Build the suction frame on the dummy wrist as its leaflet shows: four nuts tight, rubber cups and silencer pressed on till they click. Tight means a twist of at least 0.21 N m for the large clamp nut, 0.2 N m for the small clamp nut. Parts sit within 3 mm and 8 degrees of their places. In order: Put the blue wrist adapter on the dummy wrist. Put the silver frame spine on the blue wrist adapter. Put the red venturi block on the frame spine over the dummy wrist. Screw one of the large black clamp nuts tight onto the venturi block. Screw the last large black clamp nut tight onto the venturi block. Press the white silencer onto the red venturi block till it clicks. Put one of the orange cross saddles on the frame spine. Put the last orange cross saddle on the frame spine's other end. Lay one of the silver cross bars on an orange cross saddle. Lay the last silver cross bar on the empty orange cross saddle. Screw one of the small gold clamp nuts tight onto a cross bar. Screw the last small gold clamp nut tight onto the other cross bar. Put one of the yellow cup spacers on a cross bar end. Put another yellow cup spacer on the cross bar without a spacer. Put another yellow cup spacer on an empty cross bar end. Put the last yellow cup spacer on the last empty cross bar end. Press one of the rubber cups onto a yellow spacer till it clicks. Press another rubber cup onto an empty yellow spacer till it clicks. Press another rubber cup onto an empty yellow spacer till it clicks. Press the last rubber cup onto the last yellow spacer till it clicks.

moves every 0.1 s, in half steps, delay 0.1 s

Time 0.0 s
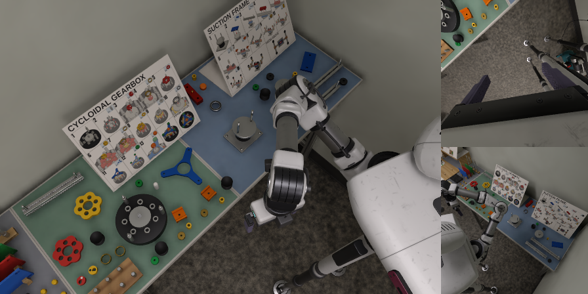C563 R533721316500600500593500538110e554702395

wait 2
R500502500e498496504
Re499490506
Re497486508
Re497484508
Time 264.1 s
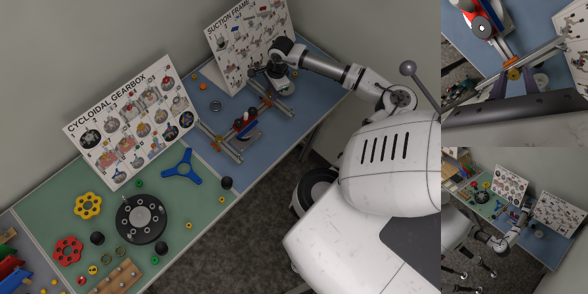C563 R550771445500600501441499580033e623709392

R500500500500384500500
R500500500500384500500
R500500500500382498500
R500500500502382498500
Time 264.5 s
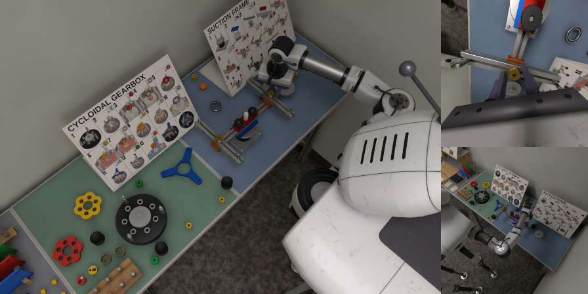C563 R551771445500600500400500510033e624714392

R500500500502384500500
R500500500500384500500
R500500500500384500500
R500500500500382500500
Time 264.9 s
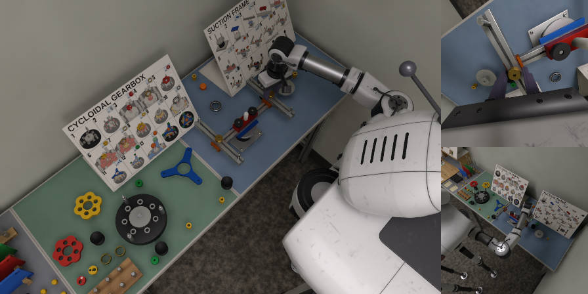C563 R551771445500600501433500426033e624717393

R500500500500382500500
R500500500500384498500
R500500500500384498500
R500500500500384500500e500518502
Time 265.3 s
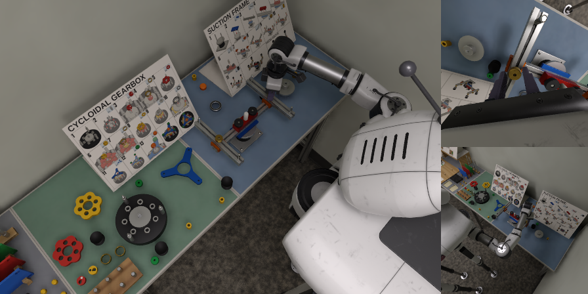C563 R551771445500600500500500400033e624719393

R500500500500382500500
R500500500500382500500
R500500500500384500500
R500500500500384500500
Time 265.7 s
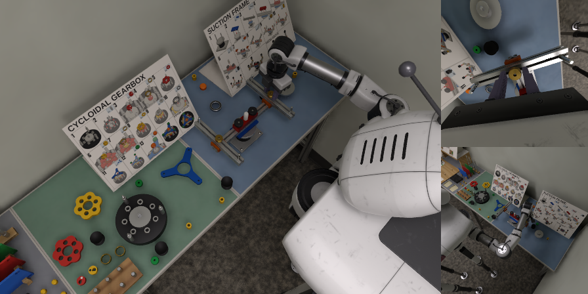C563 R550771445499600500581501441033e624722393

R500500500500384498500
R500500500500382498500
R500500500500382500500
R500500500500384500500
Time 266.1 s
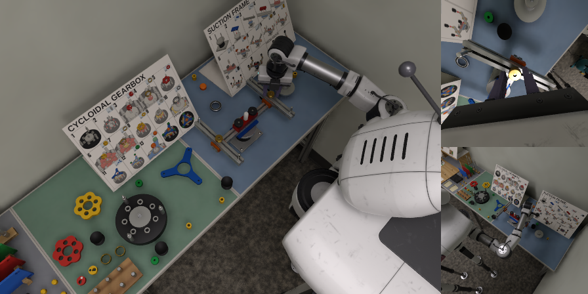C563 R550771445500600500599500511033e624724394

R500500500500408500500
R500500500500452500500
hold
hold
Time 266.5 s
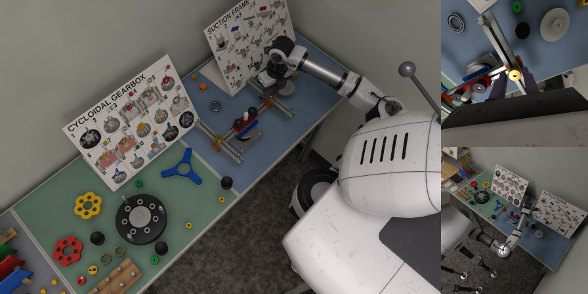C563 R551771445500600500586500550033e624725394

R500500500500500500467
hold
hold
hold
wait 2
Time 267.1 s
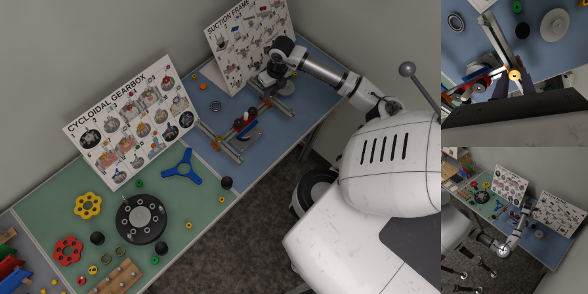C563 R551771445500600500586500550025e624725394

R500500500500526500500
R500500500500570500500
R500500500500604500500e500496500
R500500500500616500500
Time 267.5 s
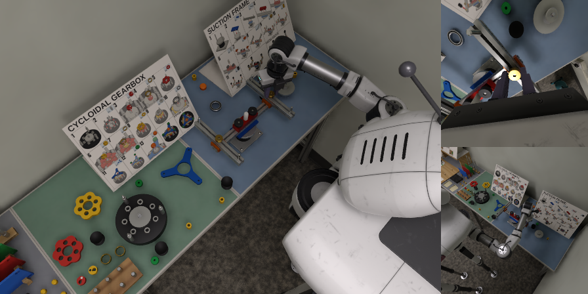C563 R551771445500600500600500500024e624724394

R500500500500616500500
R500500500500616500500
R500500500500616500500
R498500500500618500500
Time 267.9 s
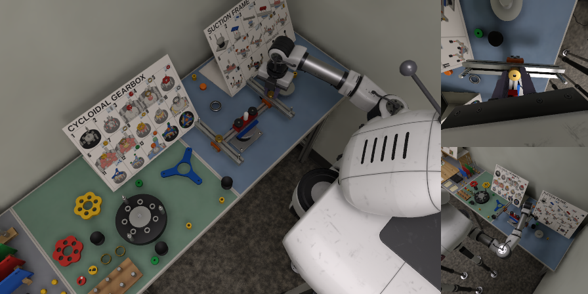C563 R551771445500600500567500426024e624722393

R498500500500618502500e502496498
R498500500500618502500
R498500500500616500500
R498500500500616500500
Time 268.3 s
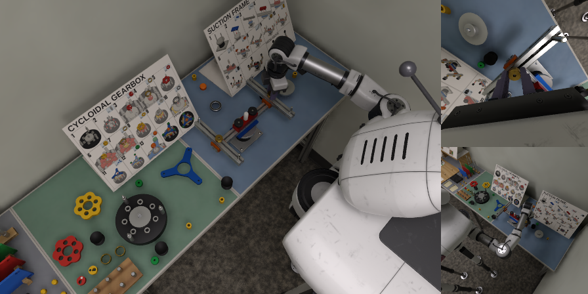C563 R551771445500600500501500400024e624720393

R498500500500616502500
R498500502500618502500
R498500502500618500500e498490500
R498500502500618500500
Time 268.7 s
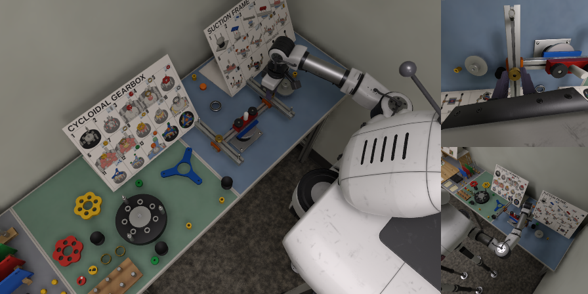C563 R551771444500600500419500441024e624717393

R498500502500616500500
R498500502502616500500
R498500502502616500500
R498500502500618500500
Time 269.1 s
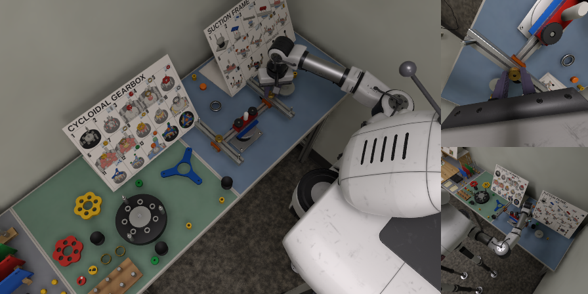C563 R551771445500600500400500509024e624714392

R500500502500618500500e500488498
R500500502500618500500
R500500500500616500500
R498500500500616502500
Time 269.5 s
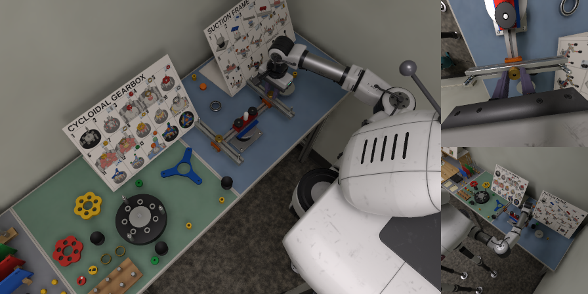C563 R551771445500600500440500580023e623710392

R498500500500616502500
R498500500500618500500
R498500500500592500500
R498500500500548500500
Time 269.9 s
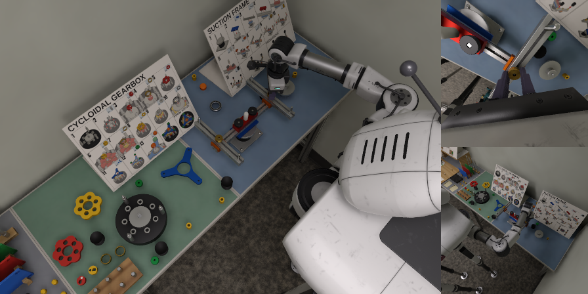C563 R551771445500600500518500598023e622705391

hold
hold
hold
R498500500500498500510
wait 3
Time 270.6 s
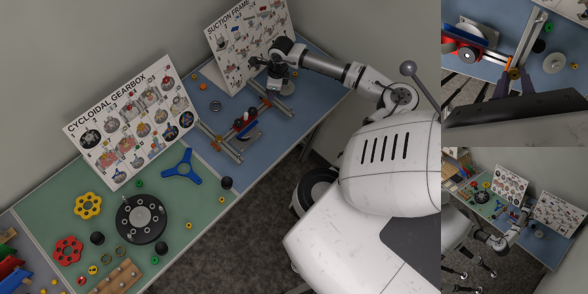C563 R551771445500600500520500598023e622705391

hold
hold
R500500500500476500500e504514502
R500500500500434500500
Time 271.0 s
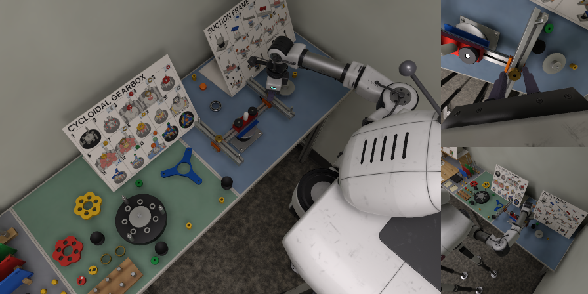C563 R550771445500600500518500598033e622706391

R500500500500400500500
R500500502502388500500
R502500500502388500500
R500500500500388500500
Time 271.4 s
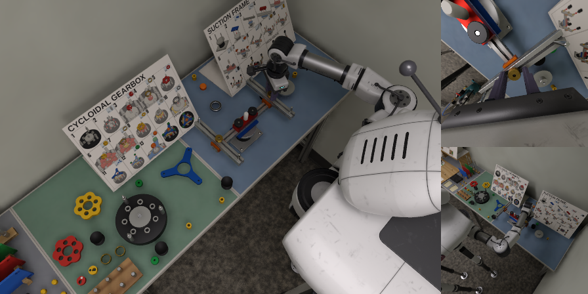C563 R550771445500600501451499587033e623710392

R500500500500386500500
R500500500500386500500
R500500500500388498500
R500500500502388500500
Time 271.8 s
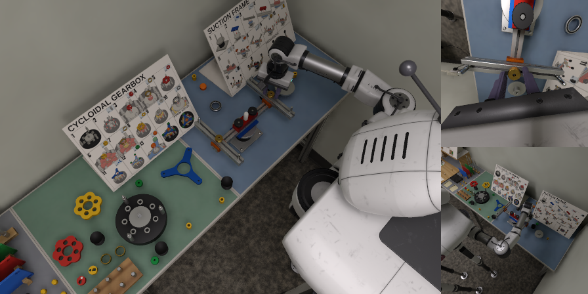C563 R551771445500600500403500525033e624713392

R500500500500388500500e504524502
R500500500500388500500
R498500500500386500500
R500500500502386500500
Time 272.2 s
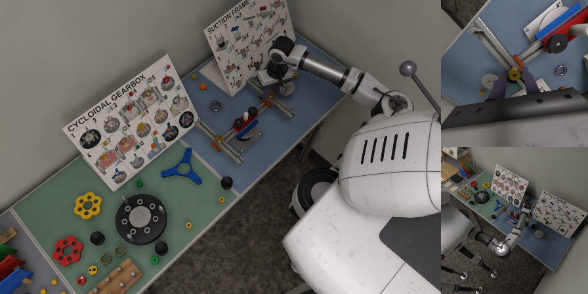C563 R551771445500600500415500448033e624717393

R500500500500388500500
R500500500500388498500
R500500500500388498500
R500500500500388500500
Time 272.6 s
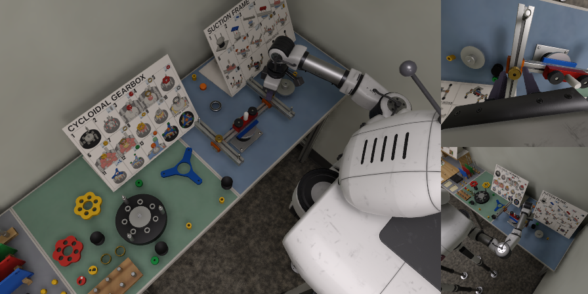C563 R550771445500600500489500401033e624719393

R500500500500388500500
R500500502500386500500
R500500500500386500500
R500500500500388500500
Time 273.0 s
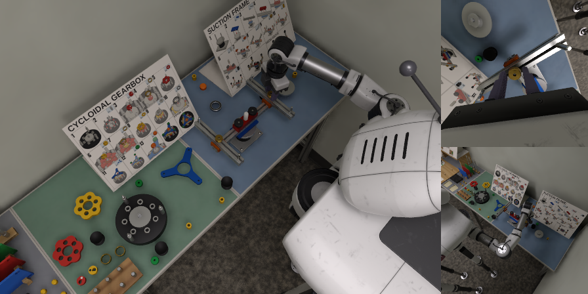C563 R550771445500600500556500417033e624722393

R502500500500388500500
R500500500500388500500
R500500500500386500500e498512502
R500500500502386500500
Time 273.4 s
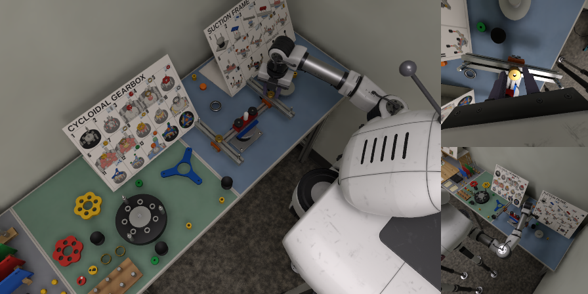C563 R551771445499600500600501493033e624724394

R500500500502412500500
R500500500500454498500
hold
hold
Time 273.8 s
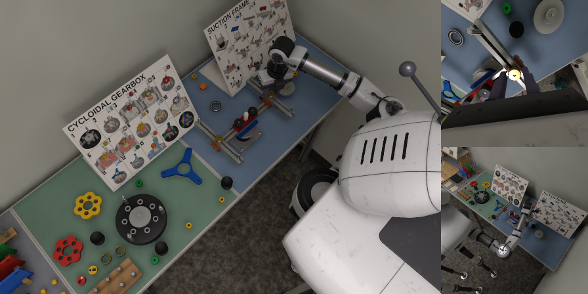C563 R550771445500600500594500533033e624724394

R500500500500502500467
hold
hold
hold
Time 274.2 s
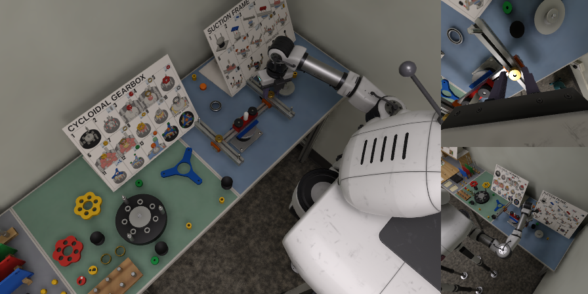C563 R550771445500600500595500533032e624724394

hold
R500500500
R500500500500524500500
R500500500500568502500
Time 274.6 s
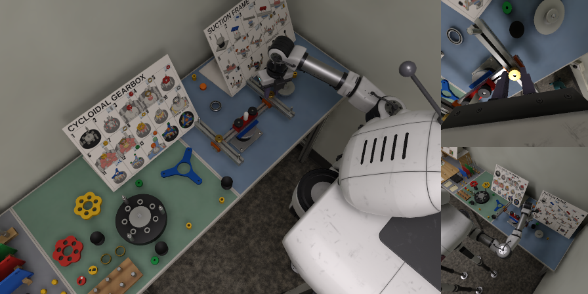C563 R551771445500600500596500527024e624724394

R500500500500604502500
R500500500500616500500e500498500
R500500500500616500500
R498500500500616502500
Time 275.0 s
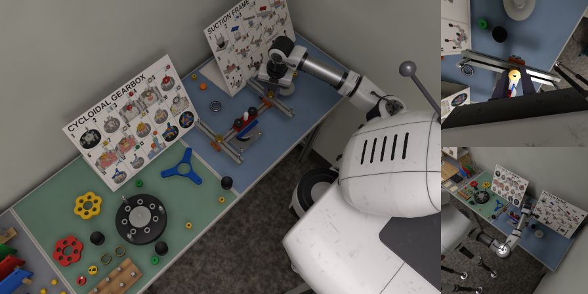C563 R551771445500600500582500443024e624723394

R498500500500618502500
R498500500500618502500
R498500500500616502500
R498500500500616500500
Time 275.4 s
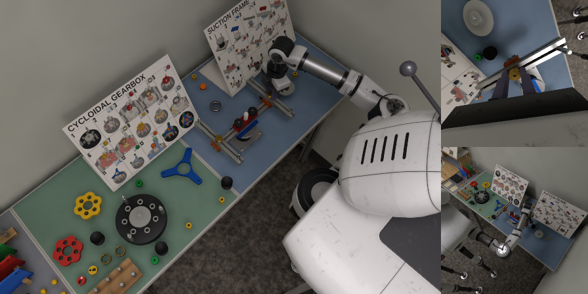C563 R551771445500600500513500401024e624721393

R498500500500618500500
R498500500500618502500
R498500502502616502500e502494498
R498500502500616500500
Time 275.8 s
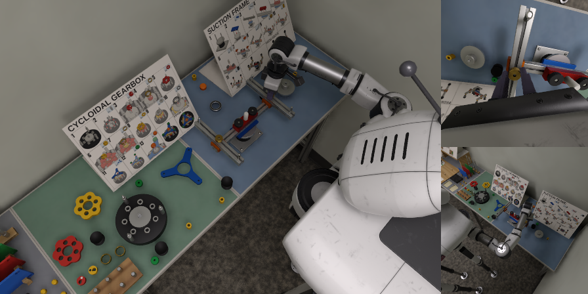C563 R551771445500600500443500417024e624718393

R498500502500618500500
R498500502500618500500
R498500502502616500500
R498500502502616500500
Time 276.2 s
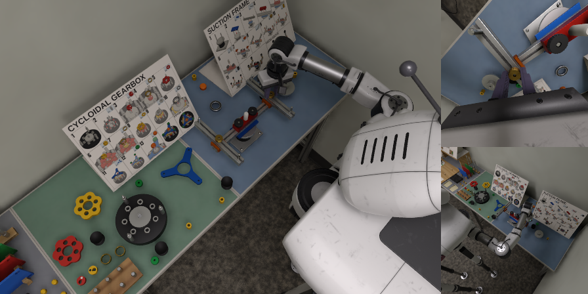C563 R551771444500600500401500486024e624715392

R498500502502618500500
R500500502500618500500e500490498
R500500502500618500500
R500500502500618500500
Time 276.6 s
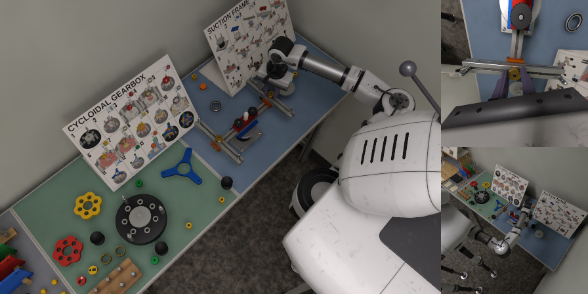C563 R551771445500600500423500564025e623712392

R500500500500618500500
R498500500500618500500
R500500500500592500500
R500500500500548502500
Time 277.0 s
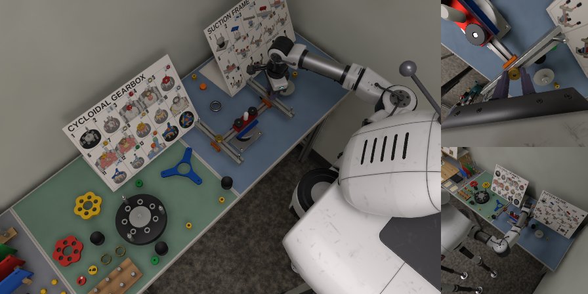C563 R551771445500600500490500599025e623708391

R500500500500516500500
hold
hold
hold
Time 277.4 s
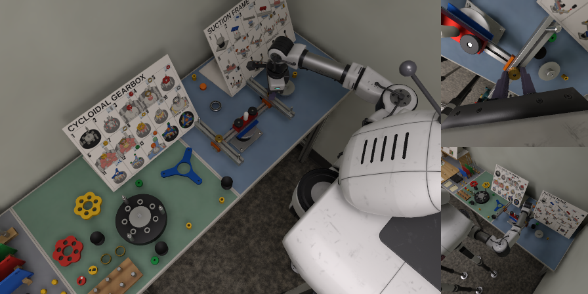C563 R551771445500600500497500600024e623707391

R500500500500502500513
hold
hold
hold
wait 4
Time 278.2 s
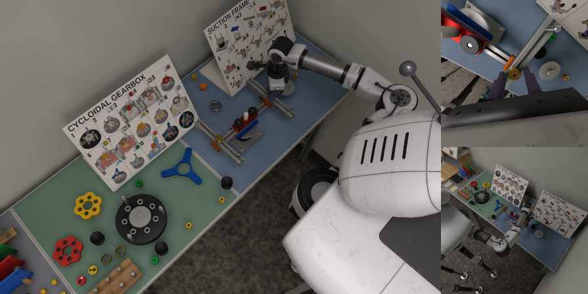C563 R551771445500600500497500600037e623707391

R500474500
R498446500500498500500
R483432494500488500500
R466438484500478500500
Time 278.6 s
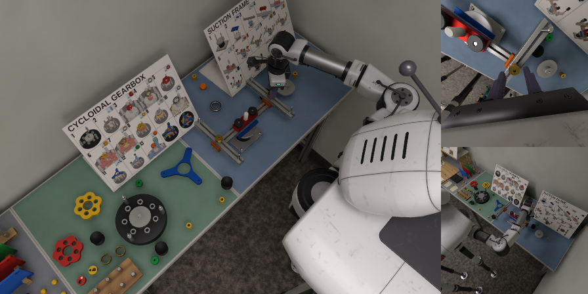C563 R549763444500600500494500600037e622703391

R449462478500468500500
R441486475500464500500
R436498473500462500500
R438500473500460500500e467510528
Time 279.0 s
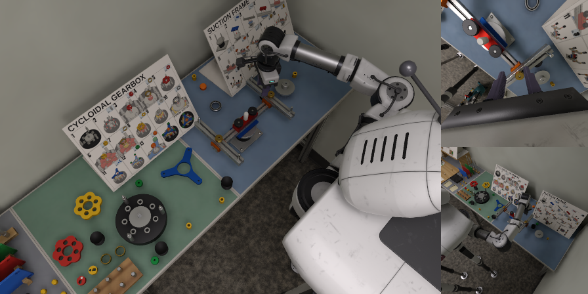C563 R538758439500600501470499595037e616701395

R438500473500460500500
R438502473500462500500
R440500473500462500500
R442500473500460500500
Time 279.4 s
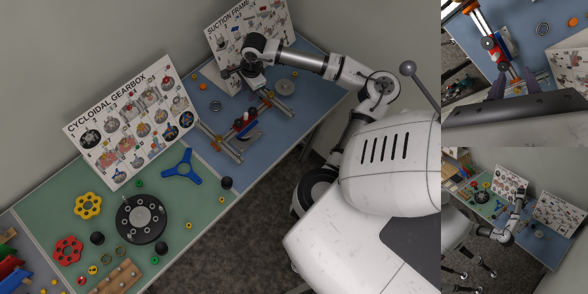C563 R525758434500600501445500583037e608702400

R444500471500460500500
R446500468500462500500
R449500464500462500500
R453500461500462500500
